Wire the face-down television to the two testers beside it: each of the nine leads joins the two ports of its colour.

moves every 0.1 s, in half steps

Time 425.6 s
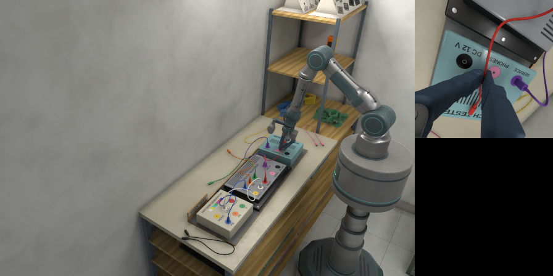C534 R607814684485599508412483544008e636658661

hold
hold
R503494496
R504488496
R504482496501500502500
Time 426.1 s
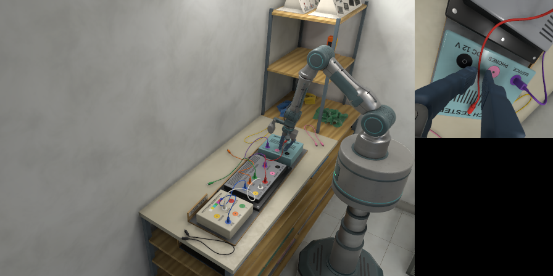C534 R607813684485599509412483544015e637657661

R508480498
R510476502501500502500
R510482502
R506492499501498502500
hold
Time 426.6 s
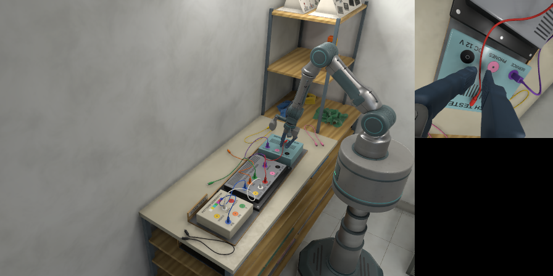C534 R608808685484598509412481544015e640654660

R503500496500500500500
hold
hold
hold
hold
R503494496501500502500
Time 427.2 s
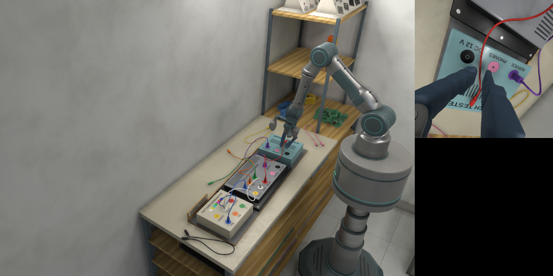C534 R608809685484598509412481544015e640654660

R504490498501502502500
R505482502500504504500
R506476504501506506500
R512466510503510510500
R517456516505512513500
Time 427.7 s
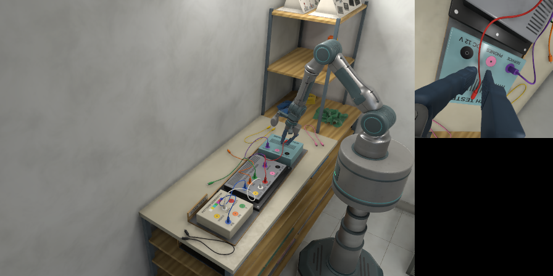C534 R609802687480597510416477549015e643650659

R527448533505516518500
R540450548505520520500
R551478567503516517500
R553512575502510511500
R542534566
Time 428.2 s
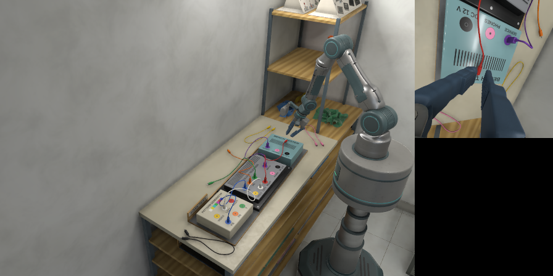C534 R620798703468594516426465558015e657646665

R529536546501502502500
R514520522
R506506505
hold
hold
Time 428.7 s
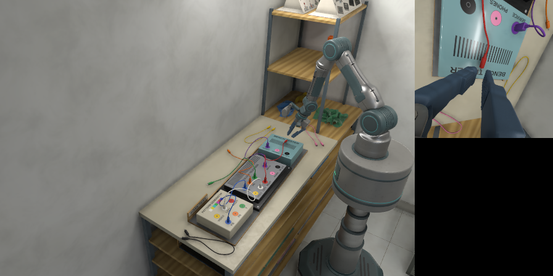C534 R623802707468593516426465558015e659651672

R489506488500502500500
R478518481497502500500
R470530480
R472536486
R481536492
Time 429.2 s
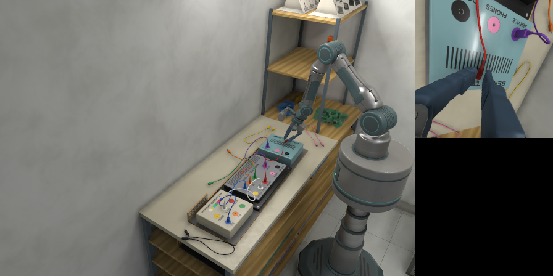C534 R617809704469594515427466559015e653656672

R490528497
R494520499
R496514498
R499508498
hold
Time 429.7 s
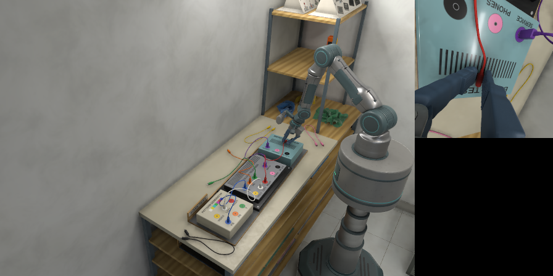C534 R615813704468594516427465559015e650661674

R503500498
hold
R502500496500500500491
hold
hold
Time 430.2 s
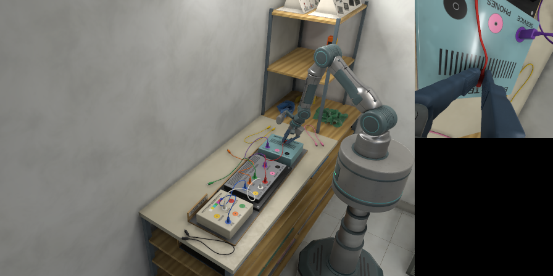C534 R615814704468594516427465558009e650661675

R503498498
hold
hold
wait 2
R499490496
R500480493
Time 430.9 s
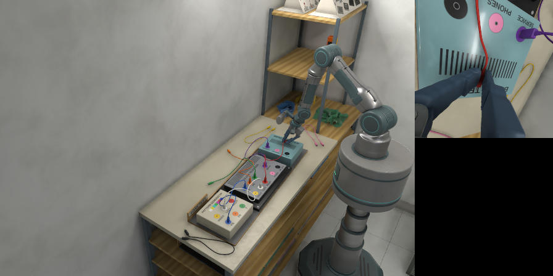C534 R615813704468594515427466559008e650661674

R498460491501500502500
R496436491502500503500
R497420492506500505500
R499418496508500504500
R500440497505500504500
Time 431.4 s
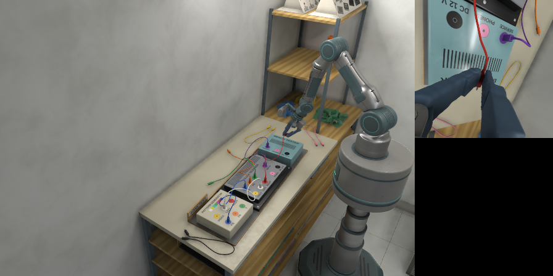C534 R614798703466592519428461557008e654648666

R499468498
hold
hold
hold
hold
hold
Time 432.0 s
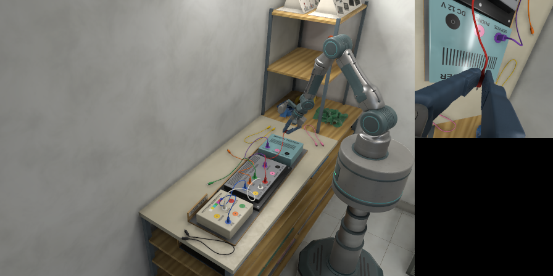C534 R614794703465592519428461557008e656645664

R502498496
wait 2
R503498498
hold
R502494496501500502500
R500472493504500502500
R497444490508498504500
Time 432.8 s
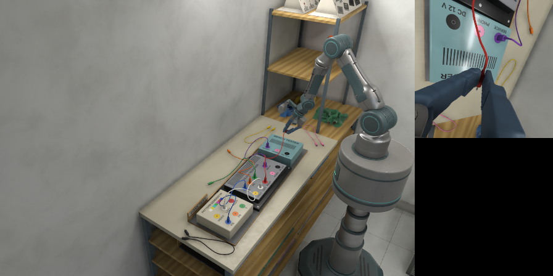C534 R614793703465591520428459557008e656644663

R492408479510496507500
R485386464513492510500
R474380445513488511500
R467388425513484511500
R457402408511478509500
